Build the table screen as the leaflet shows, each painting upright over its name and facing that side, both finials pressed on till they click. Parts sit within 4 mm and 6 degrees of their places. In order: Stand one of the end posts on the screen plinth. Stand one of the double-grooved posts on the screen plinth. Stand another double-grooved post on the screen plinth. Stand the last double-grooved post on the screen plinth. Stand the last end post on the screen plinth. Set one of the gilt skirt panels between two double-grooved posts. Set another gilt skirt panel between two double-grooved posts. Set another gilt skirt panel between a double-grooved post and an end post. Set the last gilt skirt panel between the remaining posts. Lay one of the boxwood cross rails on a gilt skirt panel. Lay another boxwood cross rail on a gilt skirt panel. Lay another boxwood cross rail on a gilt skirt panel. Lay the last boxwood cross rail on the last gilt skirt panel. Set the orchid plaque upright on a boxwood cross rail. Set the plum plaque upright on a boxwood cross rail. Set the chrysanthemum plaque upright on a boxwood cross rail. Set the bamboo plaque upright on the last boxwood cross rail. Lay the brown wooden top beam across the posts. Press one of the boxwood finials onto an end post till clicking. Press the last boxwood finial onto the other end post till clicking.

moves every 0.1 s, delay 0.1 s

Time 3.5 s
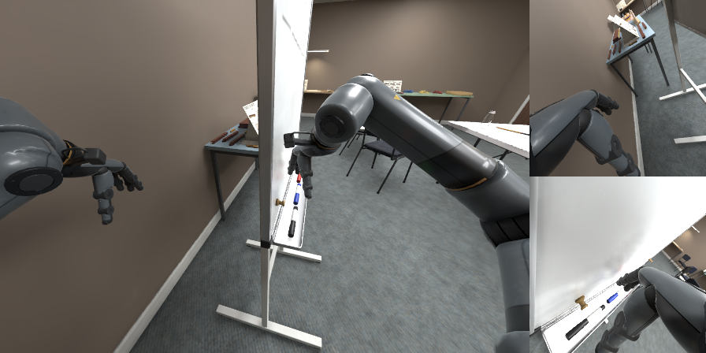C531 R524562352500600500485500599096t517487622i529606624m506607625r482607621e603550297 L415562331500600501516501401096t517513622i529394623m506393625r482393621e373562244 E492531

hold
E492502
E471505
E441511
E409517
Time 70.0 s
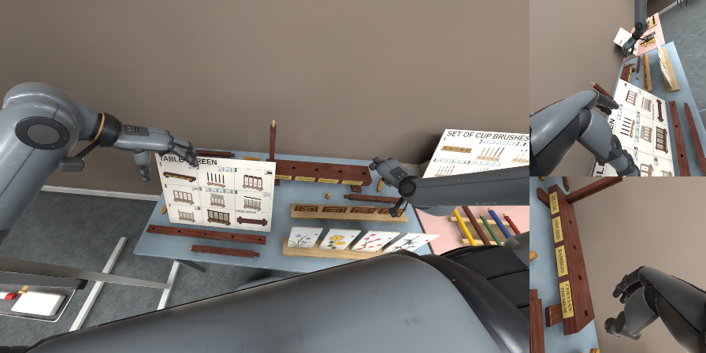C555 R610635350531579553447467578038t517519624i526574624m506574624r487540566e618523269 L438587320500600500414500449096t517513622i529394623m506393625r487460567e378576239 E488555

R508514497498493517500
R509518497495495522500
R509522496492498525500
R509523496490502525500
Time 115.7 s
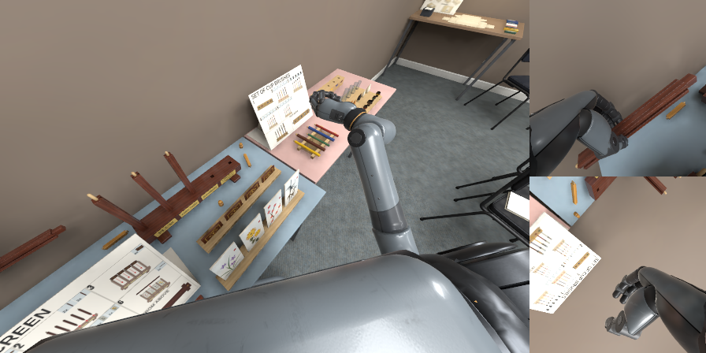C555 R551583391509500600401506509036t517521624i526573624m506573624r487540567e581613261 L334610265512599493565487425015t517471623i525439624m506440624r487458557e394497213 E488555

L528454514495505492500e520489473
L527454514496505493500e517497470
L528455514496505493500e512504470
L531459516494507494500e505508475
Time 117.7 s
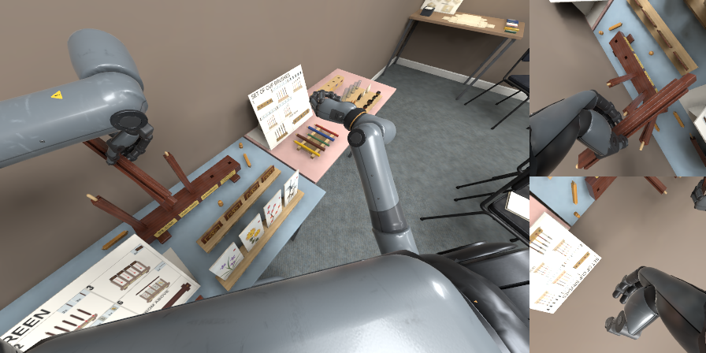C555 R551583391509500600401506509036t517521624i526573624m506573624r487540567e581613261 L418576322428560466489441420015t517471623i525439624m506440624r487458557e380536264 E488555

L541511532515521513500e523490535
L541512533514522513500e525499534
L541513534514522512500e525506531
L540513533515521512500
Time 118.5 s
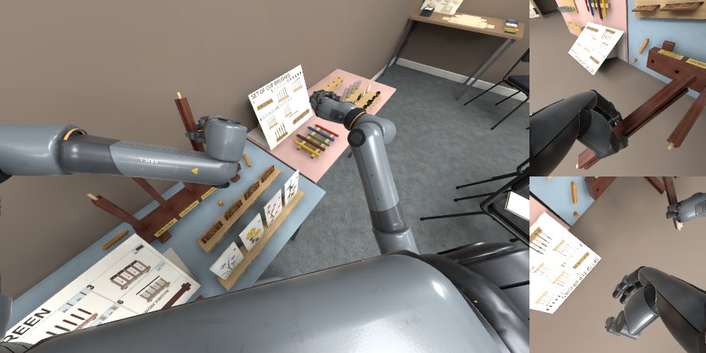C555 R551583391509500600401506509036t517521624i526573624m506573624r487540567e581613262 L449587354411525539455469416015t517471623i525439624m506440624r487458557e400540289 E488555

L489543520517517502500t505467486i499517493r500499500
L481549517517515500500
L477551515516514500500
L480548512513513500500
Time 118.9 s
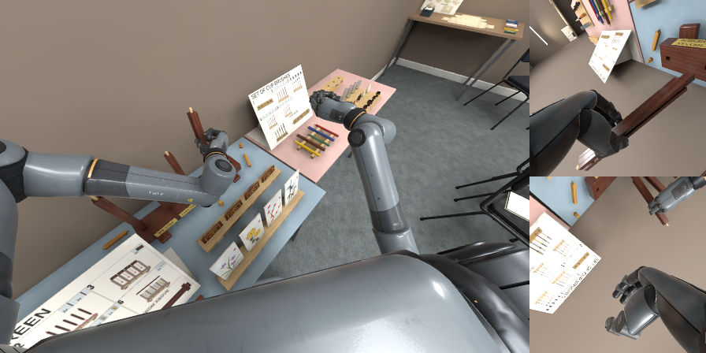C555 R551583391509500600401506509036t517521624i526573624m506573624r487540567e582613262 L445606363422509563437489423015t518471623i525439624m506441624r486457557e397551285 E488555

L485541508510510500500
L489532504506506500500e502517498
L493521501e503510500
L497510500e502506500
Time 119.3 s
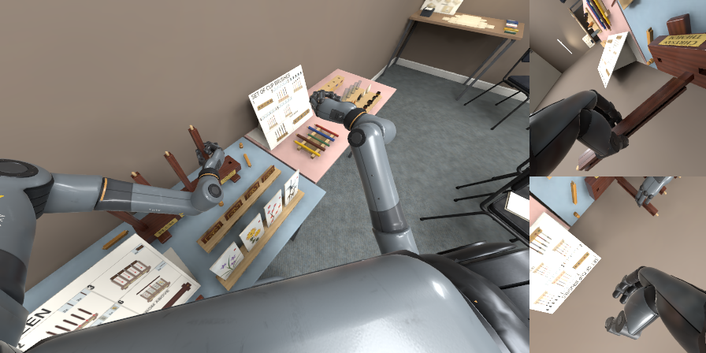C555 R551583391509500600401506509036t517521624i526573624m506573624r487540567e581613261 L440620366429501571429496429015t518471623i525439624m506441624r486457557e397558284 E488555

L499504500e501503500
hold
hold
L499501500
L499502500499499501500
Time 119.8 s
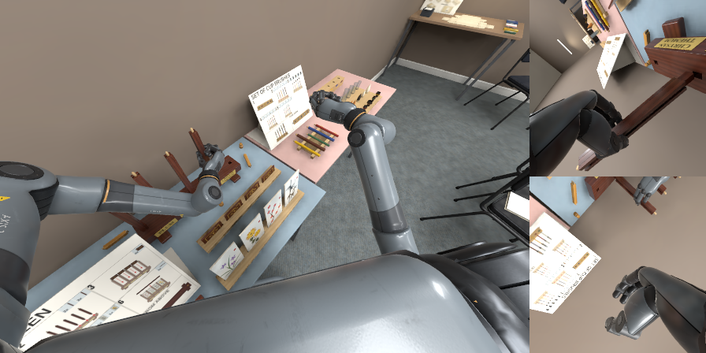C555 R551583391509500600401506509036t517521624i526573624m506573624r487540567e581613261 L440621366429502570429496429015t518471623i525439624m506441624r486457557e397559284 E488555

L499502500499498502500
L499502500499498502500t503467486
L499501500
hold
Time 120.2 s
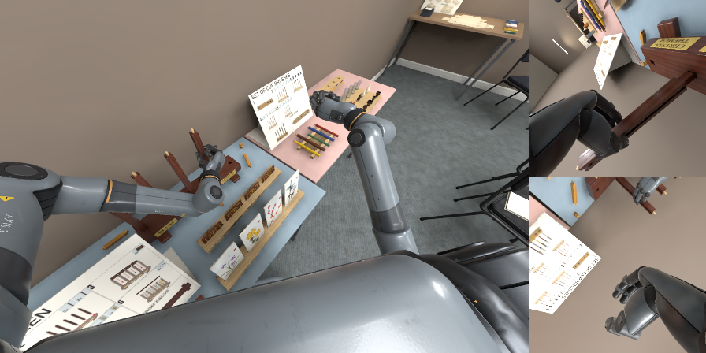C555 R551583391509500600401506509036t517521624i526573624m506573624r487540567e581613261 L440622366427501569431493428015t518471623i525439624m506441624r486457557e398560284 E488555

hold
hold
L500500500
L500501501500499500500
L500503500
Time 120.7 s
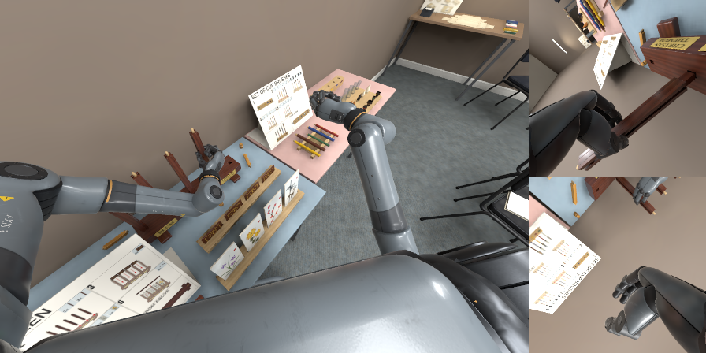C555 R551583391509500600401506509036t517521624i526573624m506573624r487540567e581613261 L439622366427501568432493427015t517471623i525439624m506441624r486457557e398560285 E488555

L500504500
L500504500500500501500
L500505499
L500500500500500500500
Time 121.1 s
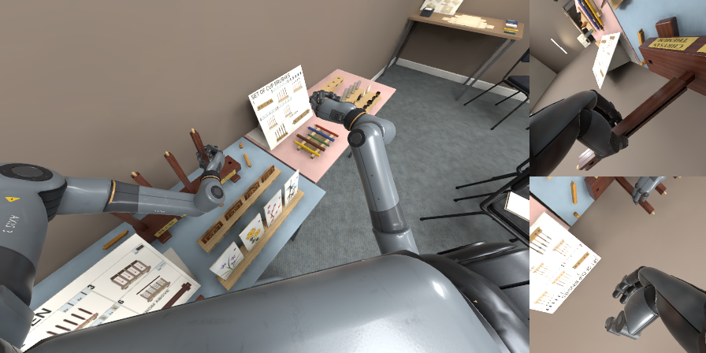C555 R551583391509499600401506509036t517521624i526573624m506573624r487540567e581614262 L439623367427500568432493427015t517471623i525440624m506441624r486457557e399561285 E488555

L500499500
hold
hold
Lm500518490
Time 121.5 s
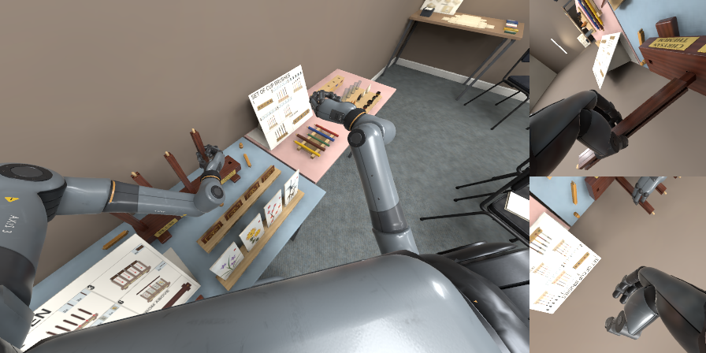C555 R551583391509500600401506509036t517521624i526573624m506573624r487540567e581613261 L440623367427501568432493427015t517471623i525440624m506440624r486457557e399561284 E488555

L500500499
hold
L500499500499500500500
L500498500
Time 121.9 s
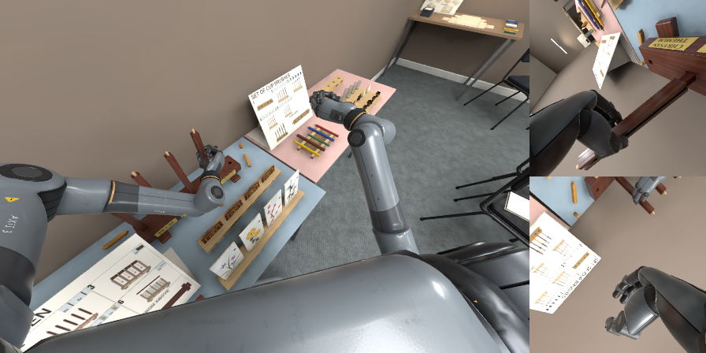C555 R551583391509500600401506509036t517521624i526573624m506573624r487540567e581613261 L439623366427501568432493427015t517471623i525440624m506441624r486457557e398561285 E488555

L500497499
L500497499
hold
hold
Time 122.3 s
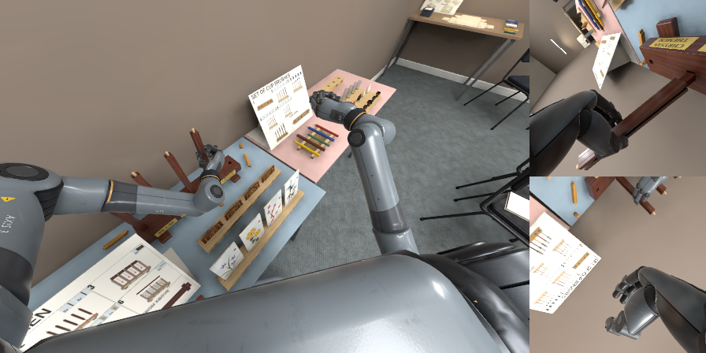C555 R551583391509500600401506509036t517521624i526573624m506573624r487540567e581613261 L439622366427501568432493427015t517471623i525440624m506441624r486457557e398560284 E488555

L500499500
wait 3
L500499500501500500500
L500499500501500499500
L500500500501500499500
L500499500501500499500
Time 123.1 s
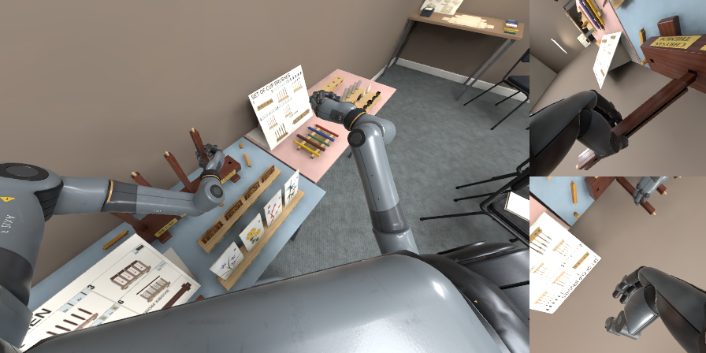C555 R551583391509500600401506509036t517521624i526573624m506573624r487540567e581613261 L440621366427501568432494427015t517471623i525440624m506441624r486457557e398560284 E488555

hold
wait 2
L500500499
L500501499
L500503499
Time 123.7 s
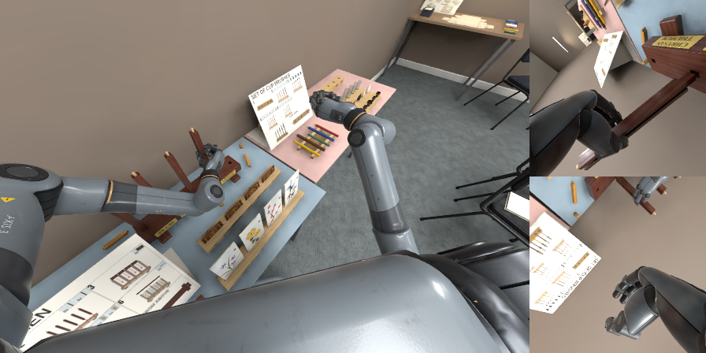C555 R551583391509500600401506509036t517521624i526573624m506573624r487540567e581613261 L440621366427501568432495427015t517471623i525440624m506441624r486457557e398561284 E488555

L500504500
L501504500t503467487
L501505500500500499500
L500505500
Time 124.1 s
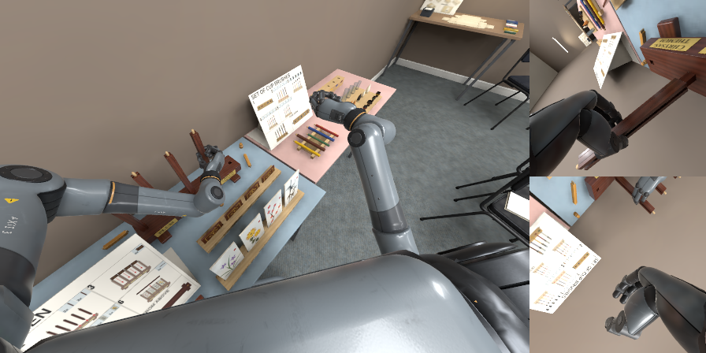C555 R551583391509500600401506509036t517521624i526573624m506573624r487540567e581613261 L440623366427501568432495427015t517471624i525440624m506441624r486457557e399562284 E488555

L500504499
L500505499
L500505500
L500505500
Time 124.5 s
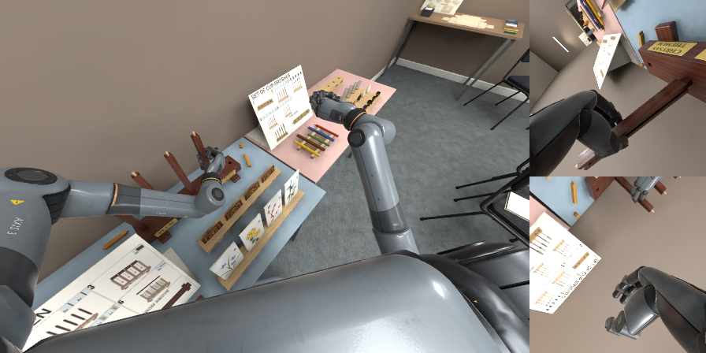C555 R551583391509500600401506509036t517521624i526573624m506573624r487540567e581613261 L440626366427502568432496427015t517471624i525440624m506441624r486457557e399564284 E488555

L500505500
L500504499
L500503499
hold
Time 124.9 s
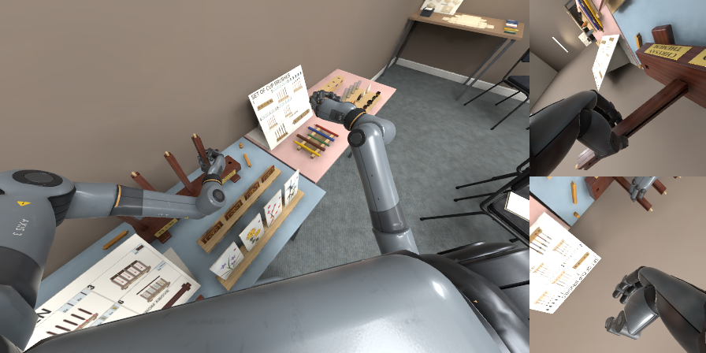C555 R551583391509500600401506509036t517521624i526573624m506573624r487540567e581613261 L440628366427502568432495427015t517471624i525440624m506441624r486457557e400565284 E488555

hold
hold
Lt501482495i499508497m500510496
Lt501500500i500501500m500501500
Lt500501500i500499500m500499500
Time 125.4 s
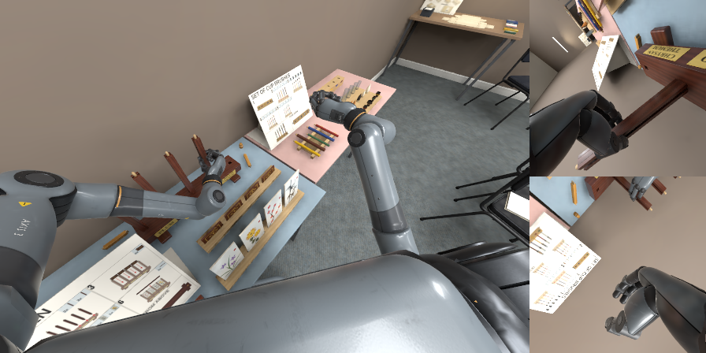C555 R551583391509500600401506509036t517521624i526573624m506573624r487540567e581613261 L440628366427502568432496427016t517473624i525439624m506441624r486457557e400565284 E488555

Lt500501500i500498500m500498500
Lt499501500i500498500m500498500
Li500497500m500497500
Lt500506499i501491500m500490500r500501504
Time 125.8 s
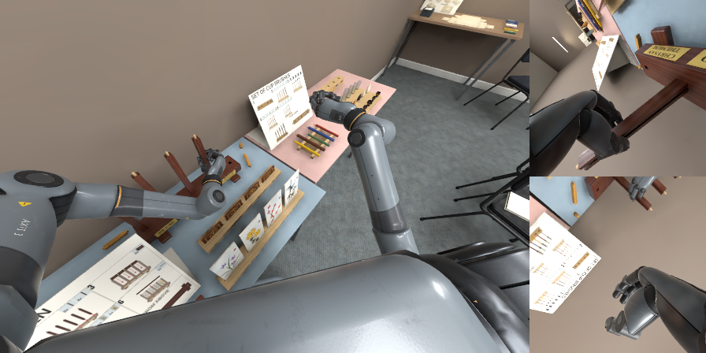C555 R551583391509500600401506509036t517521624i526573624m506573624r487540567e581613261 L440628366427502568432496427021t517475624i525437624m506438624r486457557e400565284 E488555

Lt500506499i501490500m500489500r500501505
Li501493500r500501505
Lt500501500r500501505
Lr500501504
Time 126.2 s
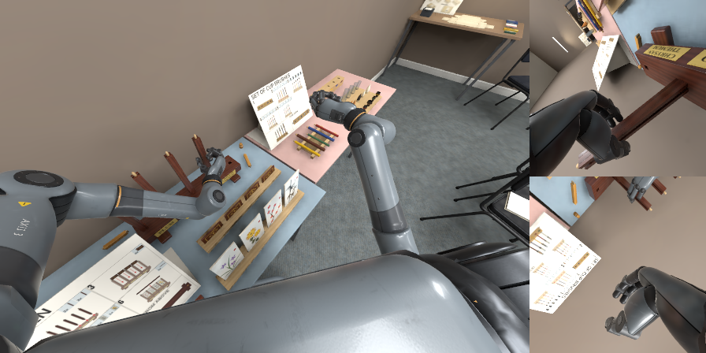C555 R551583391509500600401506509036t517521624i526573624m506573624r487540567e581613261 L440628366427502568432496427036t517480623i526428624m506427624r487458563e400565284 E488555

Lr500501504
hold
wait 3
L501500498
L503499495
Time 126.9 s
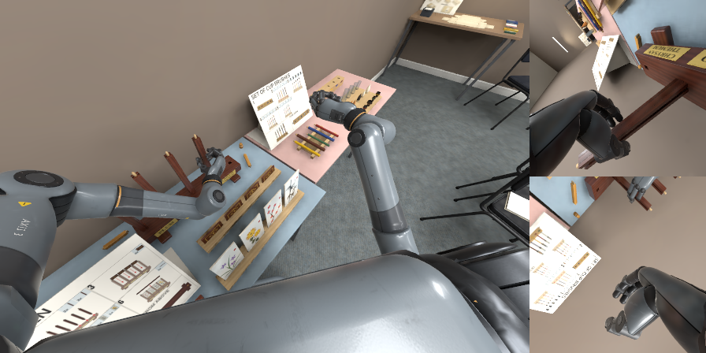C555 R551583391509500600401506509036t517521624i526573624m506573624r487540567e581613261 L440628366427502568432496427036t517480623i526428624m506427624r487459566e400565284 E488555

L506495491499500500500e500497501
L511490487e500494502
L513481486t500504500i500495500m500496500
L513470487
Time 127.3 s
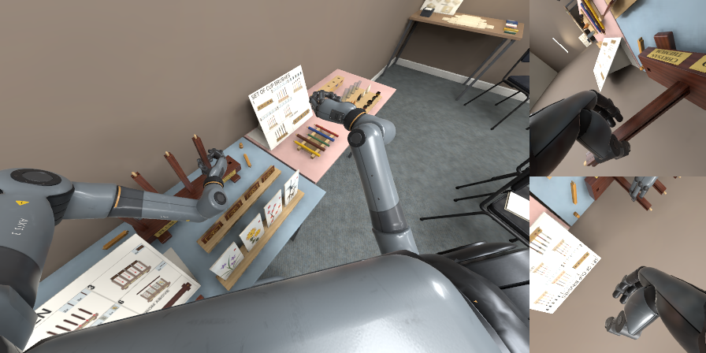C555 R551583391509499600401506509036t517521624i526573624m506573624r487540567e582613261 L443626362427503568432495427036t517480623i526428624m506427624r487459566e400564284 E488555

L511459490
L508452492e490474498
L501455491498502500500e485468493
L495464487495506499500e478467483
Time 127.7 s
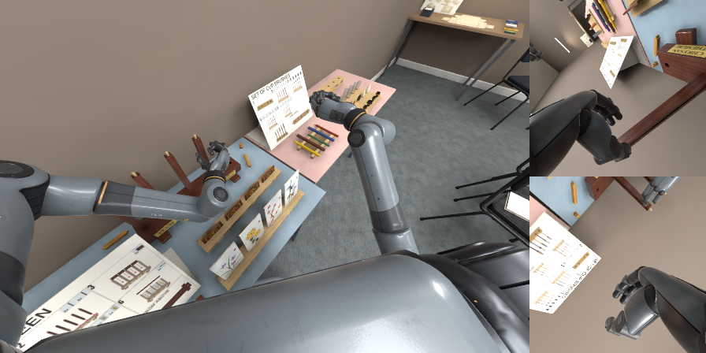C555 R551583391509499600401506509036t517521624i526573624m506573624r487540567e581614261 L448606357427503569431495428044t517483623i526423624m506423625r487459566e394552282 E488555

L486478482491511498500
L476493477486517497500
L470503473483520496500
L468507470482521495500
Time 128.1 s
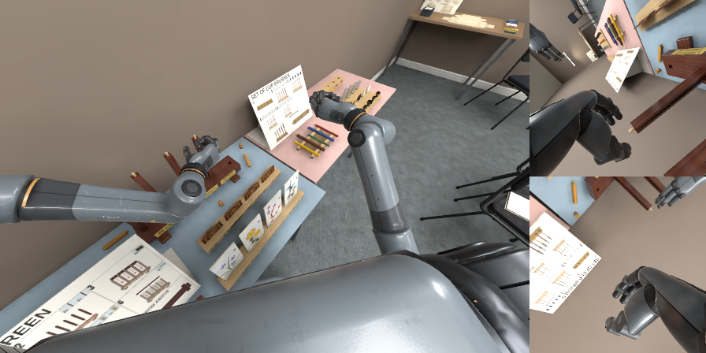C555 R551583391509500600401506509036t517521624i526573624m506573624r487540567e581613261 L441600349443518580418486445044t517483623i526423624m506423625r487459566e378537261 E488555

L467508468481519496500
L466508466481516498500
L471506471484512500500
L479504480489506501500
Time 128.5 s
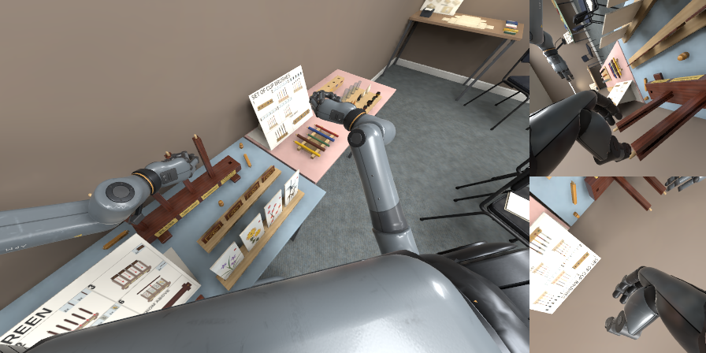C555 R551583391509499600401506509036t517521624i526573624m506573624r487540567e582613262 L428603335466542584406479473044t517483623i526423624m506423625r487459566e373528230 E488555

L486503488493502501500
L489502491495501501500
L489501490495501501500
L490500489495502501500
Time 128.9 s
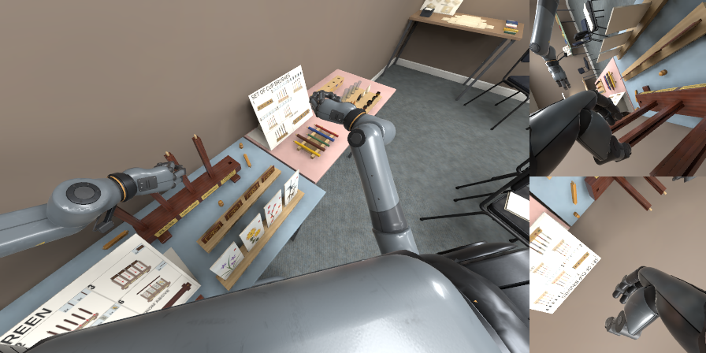C555 R551583391509500600401506509036t517521624i526573624m506573624r487540567e581613261 L422604328469550581405475480044t517483623i526423624m506423625r487459566e374526222 E488555

L492498489496502501500
L491500489495501501500
Re500501500 L490501491495500501500e504498484
L492501492496500501500e504500486
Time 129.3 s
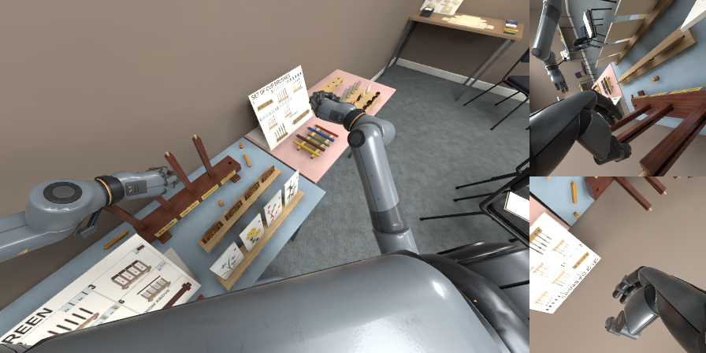C555 R551585391509499600401506509036t517521624i526573624m506573624r487540567e582614261 L418605324471555578405473484044t517483623i526423624m506423625r487459566e375526216 E488555

L491502491496500502500e505497491
L489500491496500502500e505487493
L492500491496501501500e507481493
L494501491496501501500e508481496
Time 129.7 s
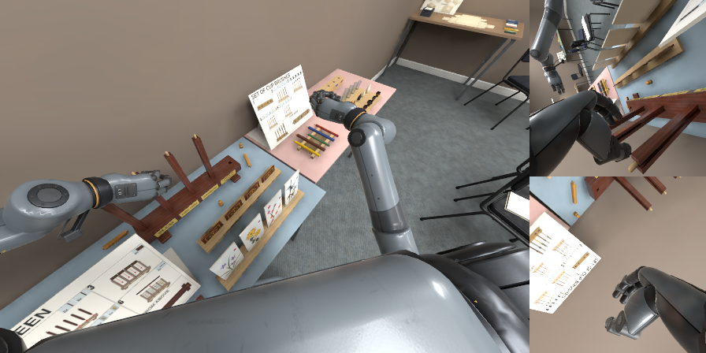C555 R551583391509500600401506509036t517521624i526573624m506573624r487540567e581614261 L415604320471559575405471486044t517483623i526423624m506423625r487459566e378521213 E488555

L494502490496501502500e509482497
L494502491496501502500
L493500493497501501500
L493500492497501501500
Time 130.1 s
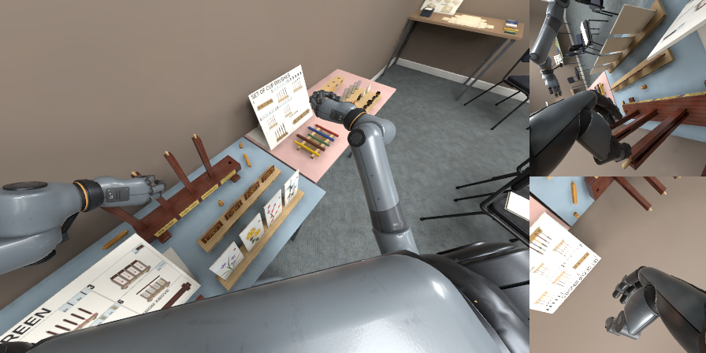C555 R551583391509500600401506509036t517521624i526573624m506573624r487540567e581614262 L412604316471562573406469490044t517483623i526423624m506423625r487459566e381514212 E488555

L489499487495501501500
L479499474490503503500
L470499463486505504500e530460498
L466499459483506504500e527469498
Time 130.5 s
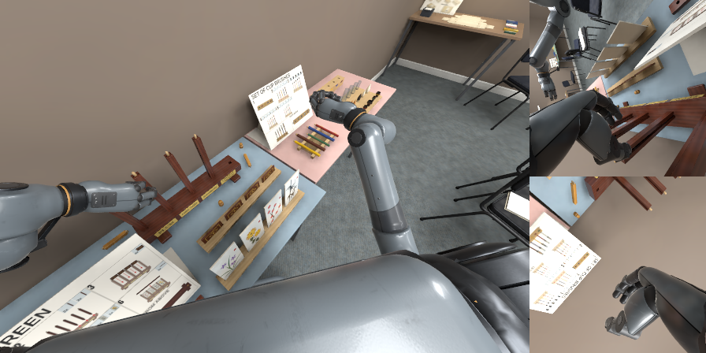C555 R551583391509499600401506509036t517521624i526573624m506573624r487540567e582613261 L405604307472569566407465497044t517483623i526423624m506423625r487459566e391501211 E488555

L464501459481506503500e518481499
L463505459480508502500e508492501
L462507459479510501500e497502502
L462509460477511500500e488510505
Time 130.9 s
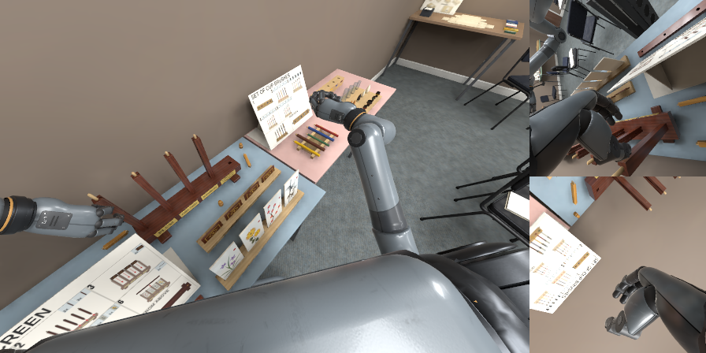C555 R551583391509499600401506509036t517521624i526573624m506573624r487540567e581613262 L390605288475584548409463518044t517483623i526423624m506423625r487459566e395496210 E488555

L462510460476512499500e485512511
L462511461476512499500
L463512462477512500500
L463512461477512500500
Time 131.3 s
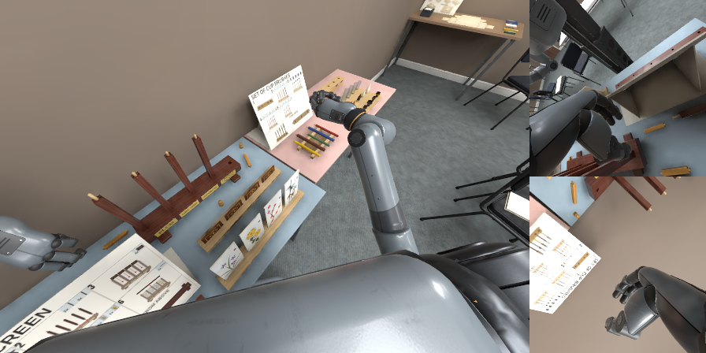C555 R551583391509500600401506509036t517521624i526573624m506573624r487540567e581614261 L374610270483596521415475546044t517483623i526423624m506423625r487459566e388502216 E488555

L463513461477512499500
L465517463479511499500
L468523465483509500500
L473531469488506500500
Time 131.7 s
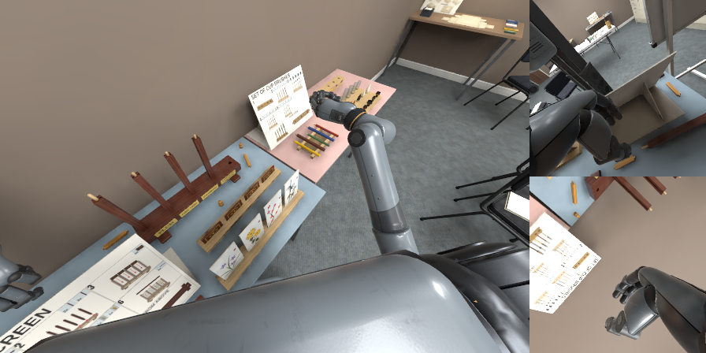C555 R551583391509500600401506509036t517521624i526573624m506573624r487540567e581614261 L359616253486599492424494565044t517483623i526423624m506423625r487459566e379516218 E488555

L477538473493504500500
L480545476
L482549478499501501500
L483550478
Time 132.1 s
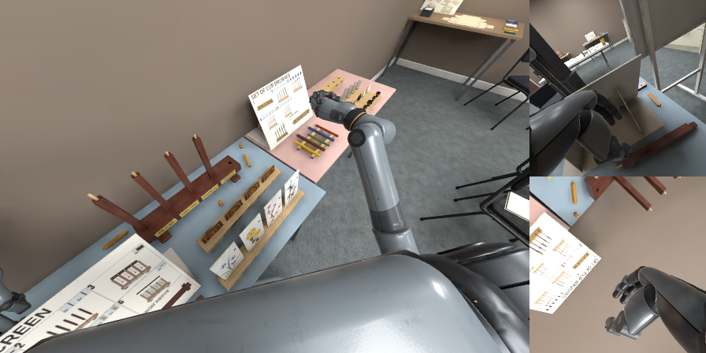C555 R551583391509500600401506509036t517521624i526573624m506573624r487540567e581614262 L349633241486598484427501569044t517483623i526423624m506423625r487459566e374534214 E488555

L483549479
L484546481
L487539484
L491528489
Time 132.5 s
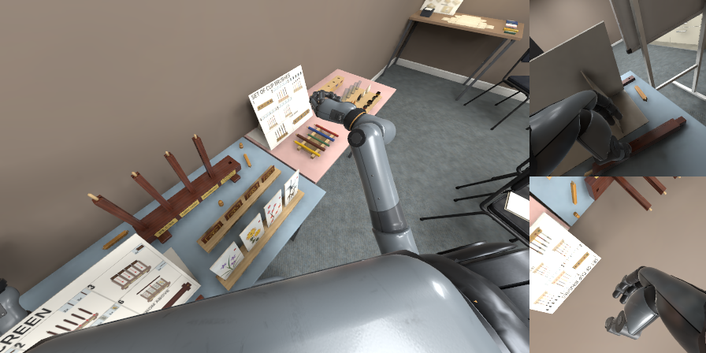C555 R551583391509500600401506509036t517521624i526573624m506573624r487540567e582614262 L341653232486598484427501569044t517483623i526423624m506423625r487459566e373551212 E488555

L495518493
L498508497
hold
hold
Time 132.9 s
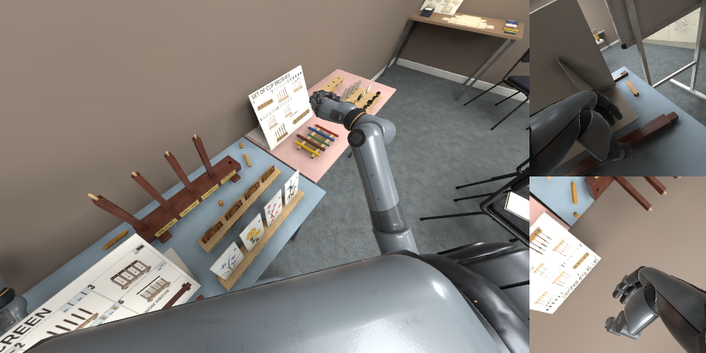C555 R551583391509500600401506509036t517521624i526573624m506573624r487540567e581614261 L339660229486598484427500569044t517483623i526423624m506423625r487459566e373555212 E488555

L500504500
L500508499
L499513499
L499517500
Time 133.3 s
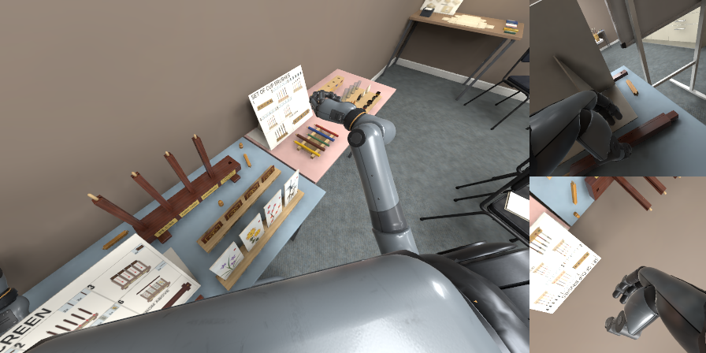C555 R551583391509500600401506509036t517521624i526573624m506573624r487540567e581614261 L339662229485598484427500569044t517483623i526423624m506423625r487459566e373559213 E488555

L499518500
L499516499t500496500i500502500m500503500
L499514499t500494500i500504500m500505500
L499512499i500504500m500505500
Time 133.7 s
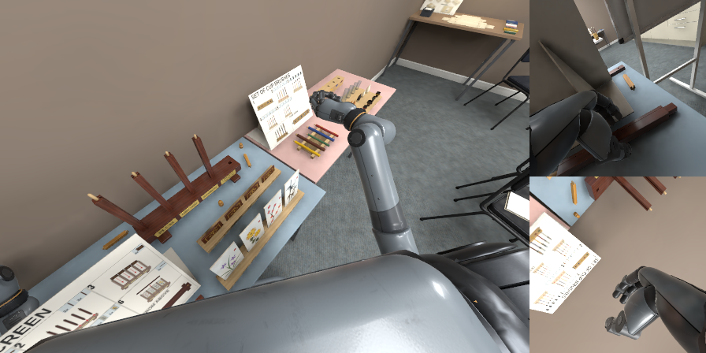C555 R551583391509500600401506509036t517521624i526573624m506573624r487540567e581614261 L338670229486598484427500569041t517482623i526423624m506424625r487459566e374565215 E488555

L500508499t500496500i500504500m500505500
L500505500t500496500i500504500m500505500
L499503500500500501500i500504500
Lt500497500i500504500m500504500
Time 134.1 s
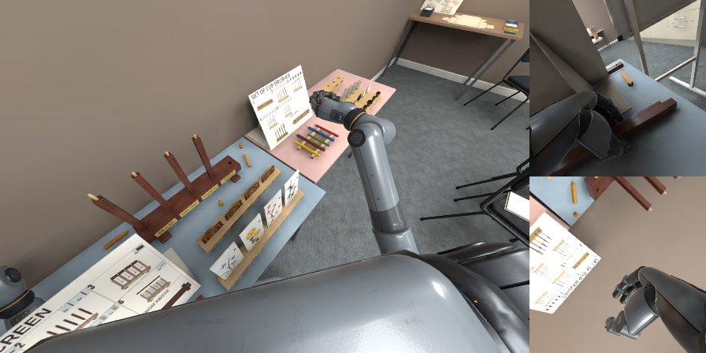C555 R551583391509500600401506509036t517521624i526573624m506573624r487540567e581614262 L338672228486598484427501569032t517477623i526428624m506429624r487459566e375567216 E488555

Lt500496500i500504500m500504500
Lt500496500i500504500
Lt500496500i500504500m500504501
Lt500496500i500504500
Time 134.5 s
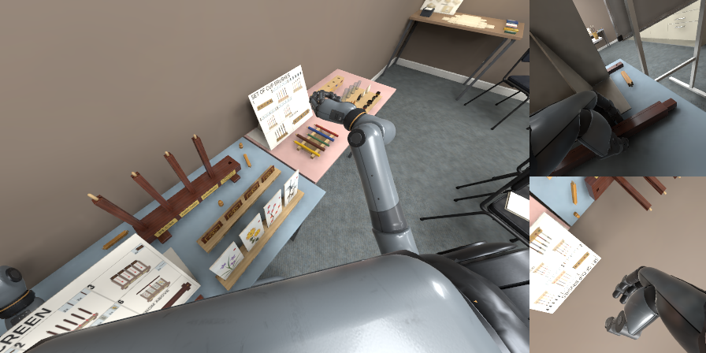C555 R551583391509500600401506509036t517521624i526573624m506573624r487540567e581614261 L338673228485598484427501569022t517472624i525434624m506433624r487459566e375568216 E488555

Lt500496500i500504500m500503501
Lt500501500i500499500m500504501
Lt500499499i500501500m500499500
L499502501t501486496i499506498m500505498r500500499
L499499501t503473490i499513496m500510495r500500497
